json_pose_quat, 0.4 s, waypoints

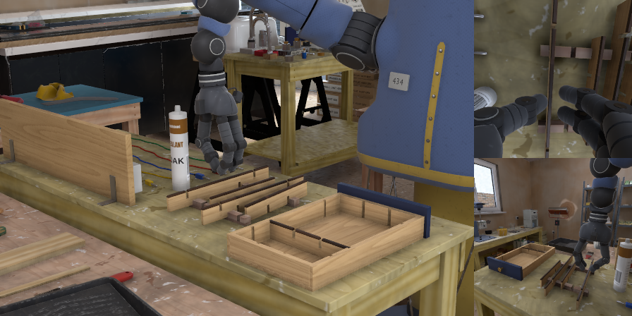R 645 -188 80, -1 10 -99, 1 99 10, 13, tips 0 -19 176, 15 17 178, -15 17 178. Camera 1707 989 550, -66 -70 -28, -72 69 -2
{"arm": {"position": [0.645, -0.188, 0.080], "rotation": [0.003, -0.005, -0.999, -0.051], "gripper": 0.013, "thumb": [0.000, -0.019, 0.176], "index": [0.015, 0.017, 0.178], "middle": [-0.015, 0.017, 0.178]}}

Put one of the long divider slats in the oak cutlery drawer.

{"arm": {"position": [0.645, -0.189, 0.043], "rotation": [0.004, -0.004, -0.999, -0.049]}}
